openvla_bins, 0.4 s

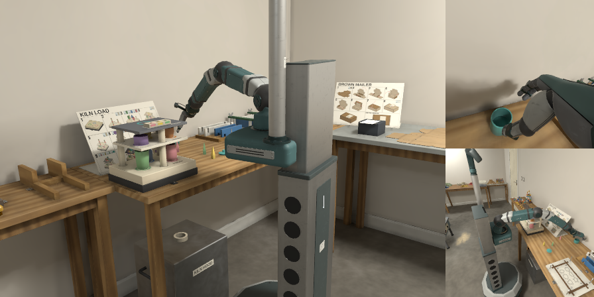R -244 -116 2167, -44 83 34, -1 -38 92, 70, tips 15 5 124, 21 90 125, 4 89 125. Base. Camera 1326, -3 -97 -25

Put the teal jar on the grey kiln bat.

109 137 131 129 126 132 186 128 128 128 128 128 128 128 128 128 128 128 128
